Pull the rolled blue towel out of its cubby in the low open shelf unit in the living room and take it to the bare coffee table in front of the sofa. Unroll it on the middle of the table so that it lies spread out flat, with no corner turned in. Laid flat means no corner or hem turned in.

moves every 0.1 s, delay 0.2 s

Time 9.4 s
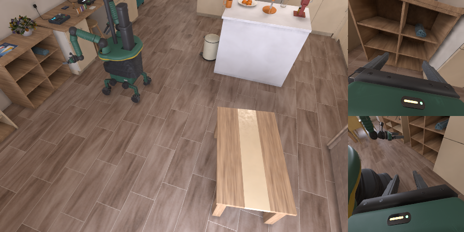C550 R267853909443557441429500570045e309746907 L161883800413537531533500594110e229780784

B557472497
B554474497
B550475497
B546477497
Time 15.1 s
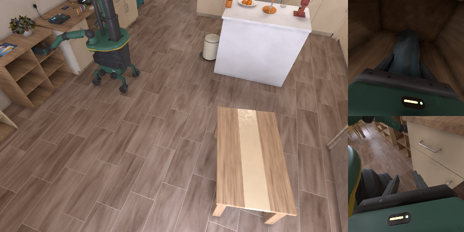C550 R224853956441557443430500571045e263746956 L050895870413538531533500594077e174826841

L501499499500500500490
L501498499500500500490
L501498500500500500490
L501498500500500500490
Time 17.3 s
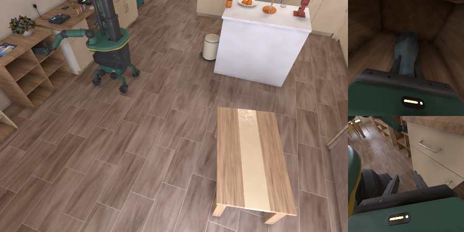C550 R224853956442557443430500571045e263746956 L055893868413537531533500594030e173818841

L535489487e504467501
L538491486e505470500
L540492486
L540492486
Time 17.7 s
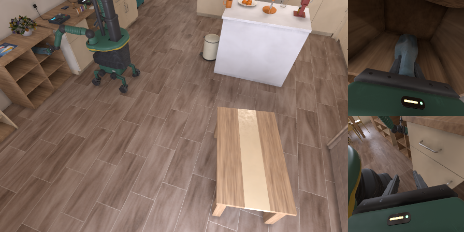C550 R224853956442557443430500571045e263746956 L069890863413537531533500594030e174802840

L539492487
L539492486
L540492486
L540492486
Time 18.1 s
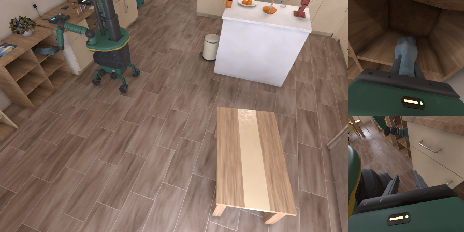C550 R224853956442557443430500571045e263746956 L086887857413538531533500594030e176790839

L539491486500501500500
L537489487499501499500
L533482488499501497500
L530475490498501494500
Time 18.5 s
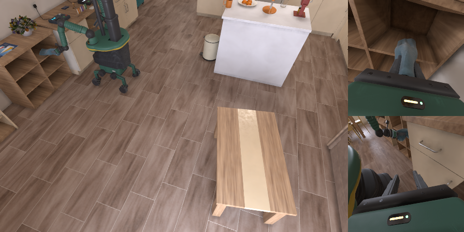C550 R224853956442557443430500571045e263746956 L104884851413538531533500594030e179783836

L526467491497501491500
L521462493496501488500
L515459496495501487500
L510457498495501486500
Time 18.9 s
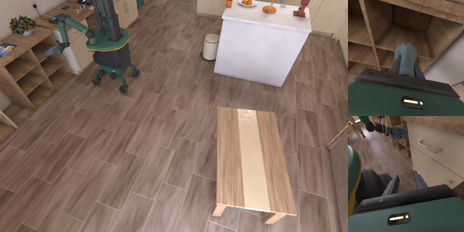C550 R224853956442557443430500571045e263746956 L116873846418548530534500594030e188767834

L503456501496501486500
L499457501496501486500
L497465499496500490500
L496474498496500494500
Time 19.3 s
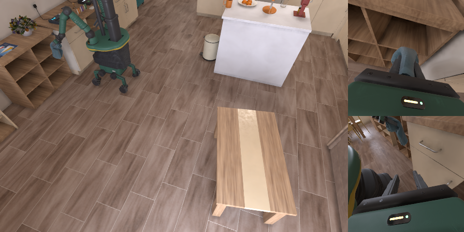C550 R224853956442557443430500571045e263746956 L119856846430566527535499594030e209748833

L496480500498500495500
L496481500499500496500
L498482500498500496500
L499483500498500495500
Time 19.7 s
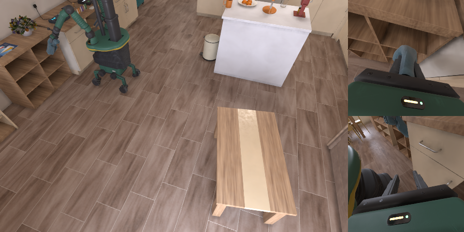C550 R224853956442557443430500571045e263746956 L118846846437574523534500594030e219743828

L499485500498500495500
L500491499
hold
hold
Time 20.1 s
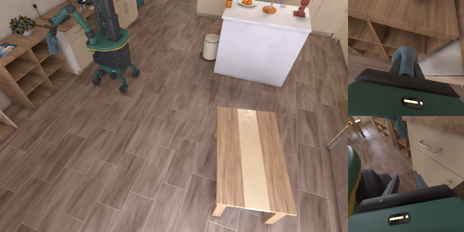C550 R224853956441557443430500571045e263746956 L117839846442578521534500594030e221742834

hold
hold
hold
hold
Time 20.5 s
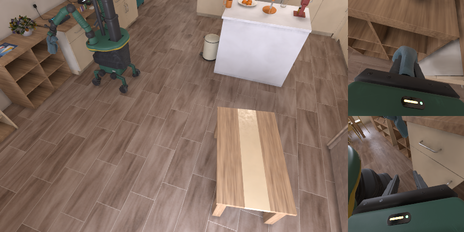C550 R224853956442557443430500571045e263746956 L117839846442579521534500594030e221742834

hold
hold
hold
hold
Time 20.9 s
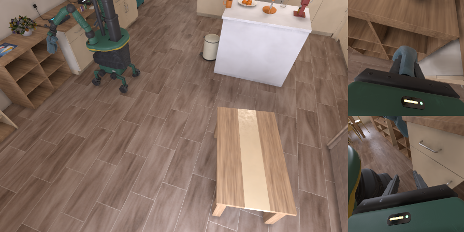C550 R224853956442557443430500571045e263746956 L117839846442579521534500594030e221742834

hold
L501498500
hold
hold
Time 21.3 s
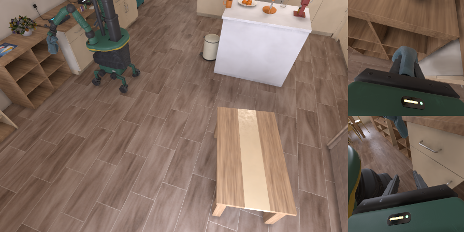C550 R224853956442557443430500571045e263746956 L117839846442579521534500594030e221742834

hold
hold
hold
hold
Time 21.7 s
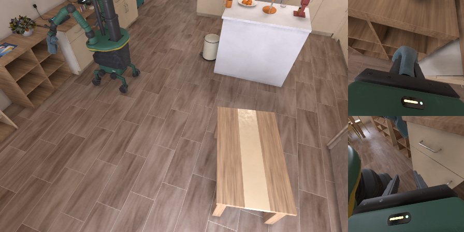C550 R224853956442557443430500571045e263746956 L117839846442579521534500594030e221742834

hold
hold
B500502502
B498506507
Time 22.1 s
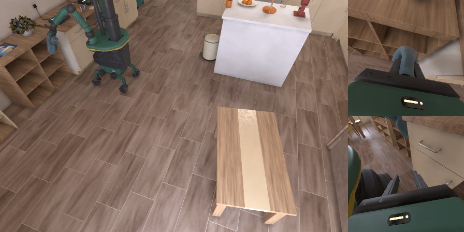C550 R224853956442557443430500571045e263746956 L117839846442579521534500594030e221742834

B496513514
B494521522
B492528529
B490533536
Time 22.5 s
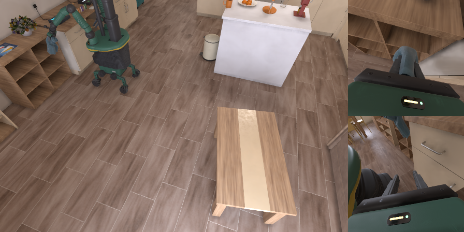C550 R221853951443557440428500569045e261746953 L118839837441579519531501595029e222742830

B488539543
B486544549
B484549554
B482553559
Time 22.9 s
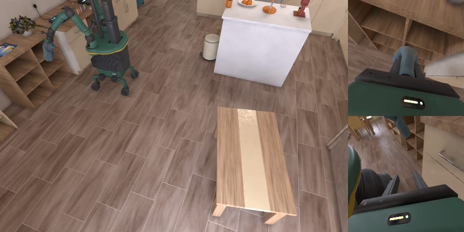C550 R212853926451557434420500560045e252746934 L122839801439579512520500598029e226742808

L502499498500499500500 B480557563
L502498499 B479560567
L502498499500499500490 B479562569
B478564571
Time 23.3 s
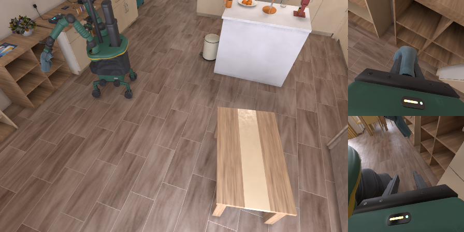C550 R203853886464557426410500544045e241746903 L140839746438579500501500600028e240742774

B477565573
B477566574
L501498500500498501500 B477566573
B477565571
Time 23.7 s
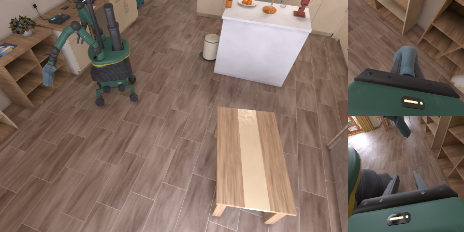C550 R203853837482557420403500522045e236746863 L173839686440579487479500598027e263742737

B478562570
B479560567
B481557564
B482553560
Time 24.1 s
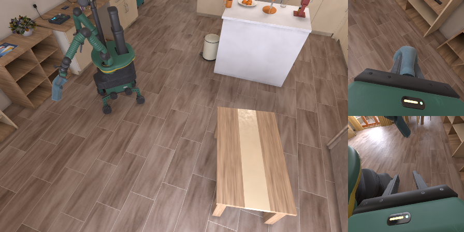C550 R214853790500558418400500500045e241746822 L218839636444579474457500590027e295742705

L501498501 B484549555
B486545549
B487540543
B489534537
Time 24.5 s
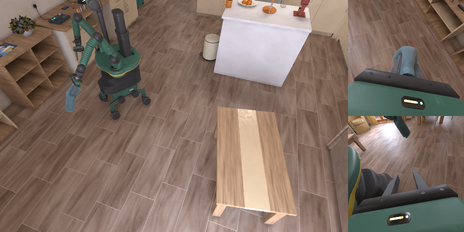C550 R231853754515558420402500482045e251746790 L262839603450579464442500581027e327742685

B492527530
B494520523
B496514516
B498507508
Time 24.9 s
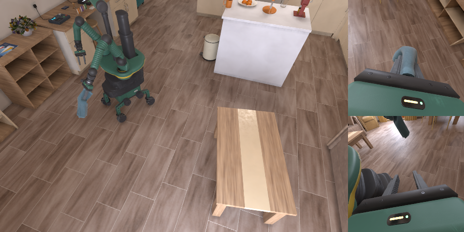C550 R244853734523558422404500472045e261746770 L291839588454579459433500574027e349742676

B500503504
B505504507
B511509514
B516514522
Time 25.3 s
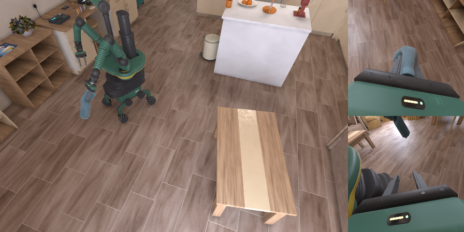C550 R246853730526557422405500469045e263746765 L298839585455579457431500572027e354742674

B520519529
B525523536
B530527543
B534531549
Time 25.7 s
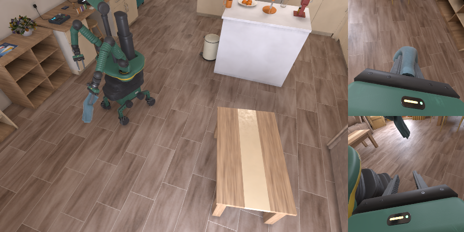C550 R247853712532557424408500462045e262746751 L309839572459579454426501567027e358742665

B538534555
B541537560
B543541564
B545544568
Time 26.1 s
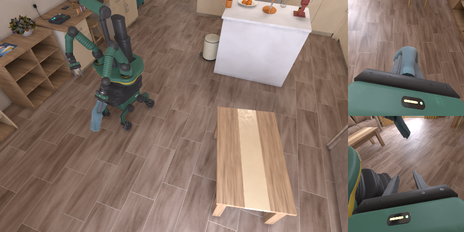C550 R252853675543557430415500447045e261746718 L336839546467579448416500554026e369742648

B547546571
L502499500500499500490 B549547573
B550548575
B550548576
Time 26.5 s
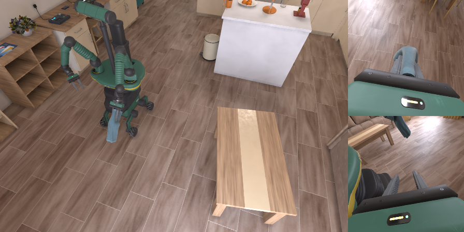C550 R269853628557557441428500430045e268746673 L379839520479579442406500535026e389742627

B550548575
B550547574
B548546572
B547545570
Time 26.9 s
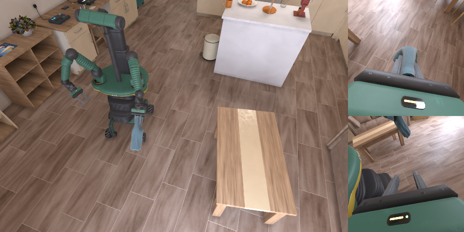C550 R299853581570557457447500415045e287746625 L431839503493579439401500512025e415742609

B545543567
B542540562
B539537558
B536533553
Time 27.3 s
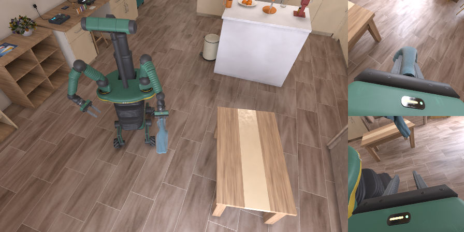C550 R335853546577557473466500406045e315746586 L481839498506579439400500491025e443742598

B532529547
B528525541
B523521534
B518517527
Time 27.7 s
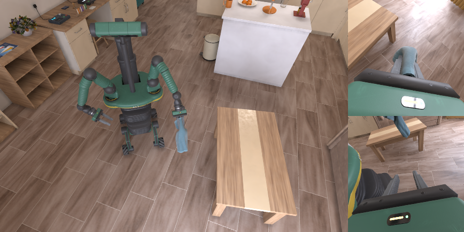C550 R366853526580558485482500402045e341746561 L518839501516579441403500475025e465742594

B514512520
B509507512
B504502505
B503499504
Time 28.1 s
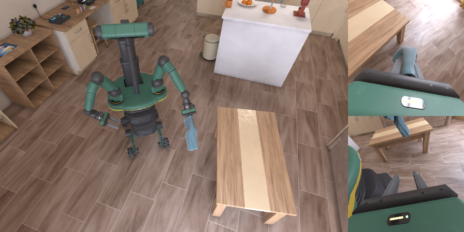C550 R382853518581558491489500401045e356746549 L536839505520579442405500467025e477742594

B508496509
L500499501500498500500 B516493517
B523491525
B528489531
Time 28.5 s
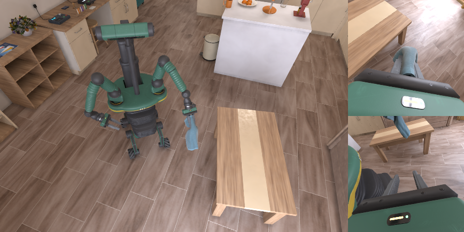C550 R384853515582557493492500400045e358746545 L538839506522579442406500465025e478742593

L500498500 B534487537
B540485544
B545483550
B550481554
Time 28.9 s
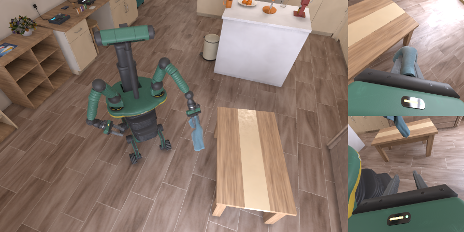C550 R395853498582557502502500400045e365746528 L548839505528579445411500455025e480742586

B554480558
B557479563
B560478566
B563477568
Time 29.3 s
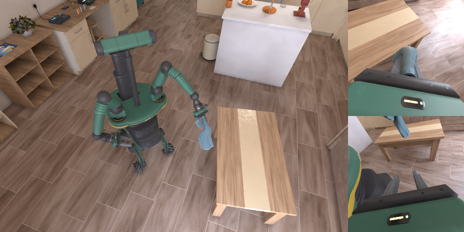C550 R416853472580557516520500402045e381746498 L566839506537579451420500440025e484742575

B564477570
B565477571
B566477571
B565477571
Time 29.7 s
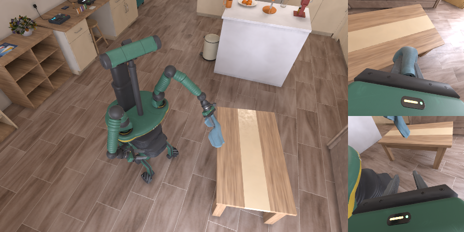C550 R447853447575557533540500409045e407746465 L586839512547579460435501424025e492742562

B564477570
B562478568
B560478565
B556479562
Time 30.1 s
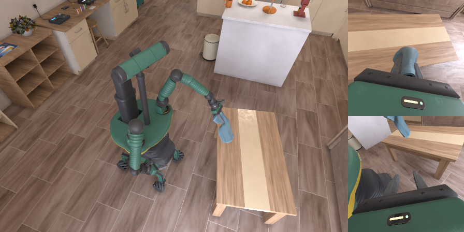C550 R485853428566557549560500420045e441746437 L606839523555579471453501412025e503742550

B553481558
B549482553
B544483548
B538485543
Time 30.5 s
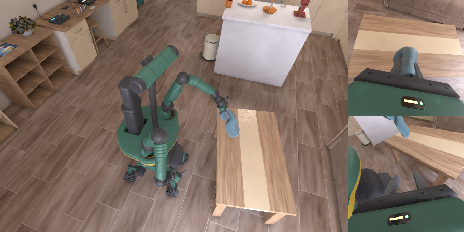C550 R519853419555557561574500432045e476746419 L620839535559579482471501404025e514742543

B533487537
B527489530
B521492523
B515494517
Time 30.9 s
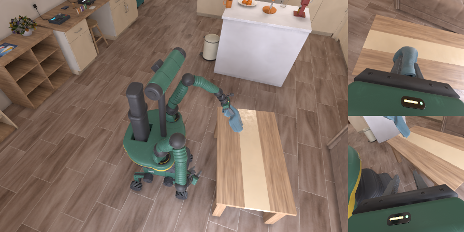C550 R543853417547557567582500442045e502746411 L629839545561579490483501401025e523742538

B508497510
hold
L498498502
hold
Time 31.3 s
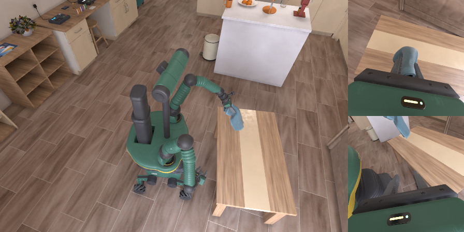C550 R551853417544557569584500446045e513746409 L631839549561579493487501401025e526742537

hold
hold
hold
L499498500
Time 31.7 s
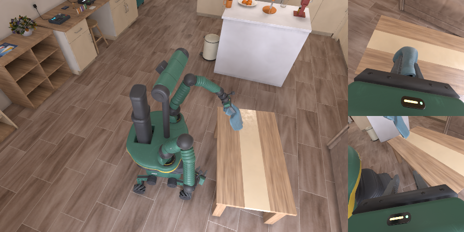C550 R551853418544557569584500446045e513746409 L631839549561579493487500401025e526742537

hold
hold
hold
hold
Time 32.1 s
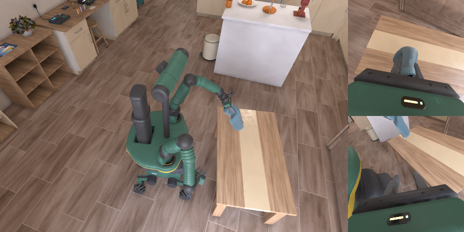C550 R551853418544557569584500446045e513746409 L631839549561579493487500401025e526742537

hold
hold
hold
hold
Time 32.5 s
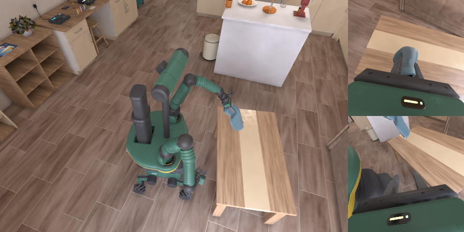C550 R551853418544557569584500446045e513746409 L631839549561579493487500401025e526742537

hold
hold
hold
hold
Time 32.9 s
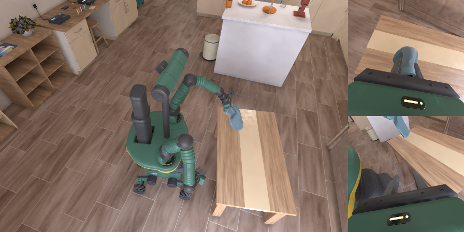C550 R551853418544557569584500446045e513746409 L631839549561579493487500401025e526742537

B501500500
B508497500
B520493499
B533488499
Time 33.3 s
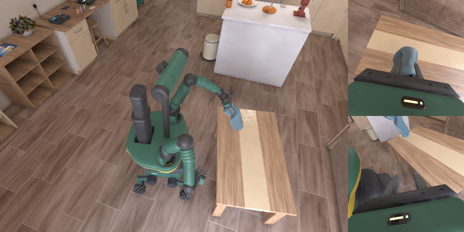C550 R551853418544557569584500446045e513746409 L631839549561579493487500401025e526742537

B544484499
B551482499
B553482498
B550483498
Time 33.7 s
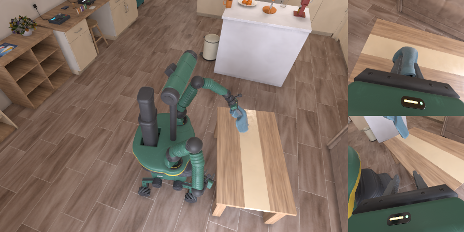C550 R567853410545557569584500446045e526746402 L647839541561579492487500401025e540742530

B544485499
B534488499
B521493499
B508497500
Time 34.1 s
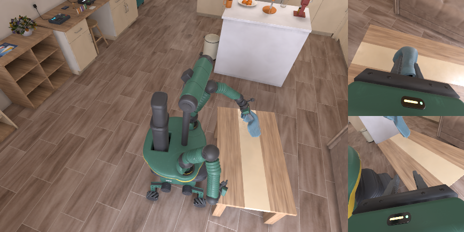C550 R587853398545557569584500445045e546746391 L667839529561579492487501401025e561742519

hold
hold
hold
hold
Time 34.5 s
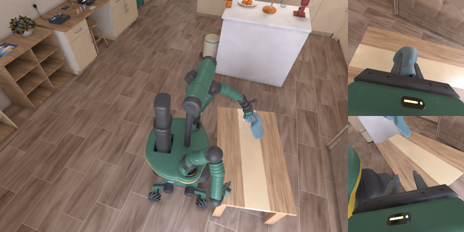C550 R589853397545557569584500445045e551746389 L670839528561579492487500401025e566742517

hold
hold
hold
hold
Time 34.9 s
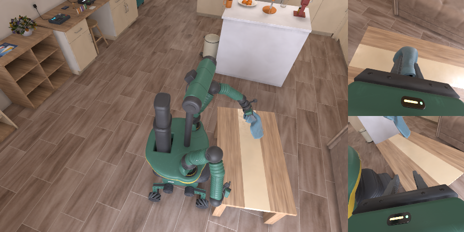C550 R590853397545557569584500445045e551746389 L670839527561579492487500401025e566742517

L500499497501501500500
L502499493503503500500
L505499488506507499500
L507499484509511499500
